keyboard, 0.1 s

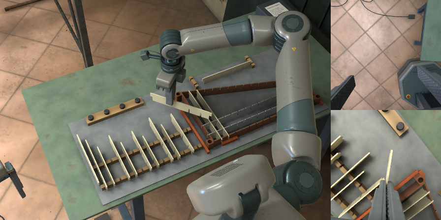R 16 1144 937, -1 100 0, 40 0 92, 2. L -428 1019 484, 0 100 0, 79 0 62, 128. Base. Camera 1257, 0 79 62, 100 0 0

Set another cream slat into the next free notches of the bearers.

R> d15 f1 w5 e4 x2
